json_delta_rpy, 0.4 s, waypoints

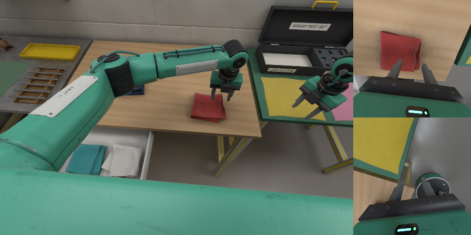R 520 -430 932, 1 1 -100, -87 -50 -1, 50. L 594 -143 891, 0 -2 -100, -7 -100 2, 55. Base. Head 5 57. Camera 125 2 1438, 54 5 -84, 9 -100 0

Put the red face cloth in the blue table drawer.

{"right": {"position": {"x": -0.1, "y": 0.2, "z": -0.1}}, "left": {"position": {"x": 3.9, "y": 74.4, "z": -16.9}, "rotation": {"roll": -4.8, "pitch": 0.2, "yaw": 0.0}, "grip": 0.52}, "base": {"forward": -0.1, "left": 0.0, "turn_left": 0.0}}
